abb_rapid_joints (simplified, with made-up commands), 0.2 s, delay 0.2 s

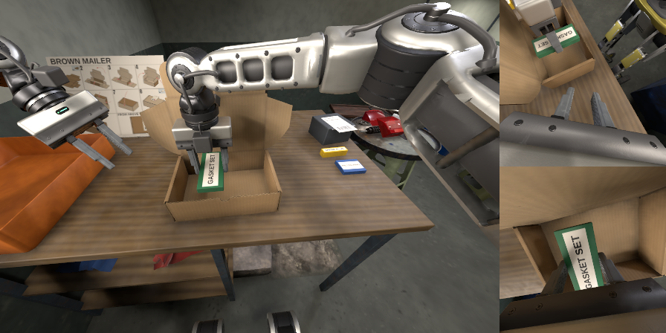R joints 107 2 -101 78 -71 84 -107, 433 59 100, 0 0 -100, 2 -100 0, 56. L joints 103 63 -93 90 -49 91 -97, 423 248 154, -18 -55 -82, -81 56 -19, 33. Torso joints 295. Base. Head -5 42. Camera 123 -7 375, 74 -7 -67, -9 -100 0
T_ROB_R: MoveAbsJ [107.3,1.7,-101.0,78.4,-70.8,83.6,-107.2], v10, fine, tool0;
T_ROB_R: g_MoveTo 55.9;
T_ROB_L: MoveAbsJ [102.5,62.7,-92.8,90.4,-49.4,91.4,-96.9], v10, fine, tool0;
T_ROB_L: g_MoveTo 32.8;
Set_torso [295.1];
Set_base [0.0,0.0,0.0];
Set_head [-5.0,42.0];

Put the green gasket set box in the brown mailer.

T_ROB_R: MoveAbsJ [100.7,0.9,-105.4,78.9,-76.4,77.4,-106.8], v200, fine, tool0;
T_ROB_R: g_MoveTo 48.2;
Set_base [-0.1,-0.1,0.0];
Set_head [-5.0,41.9];
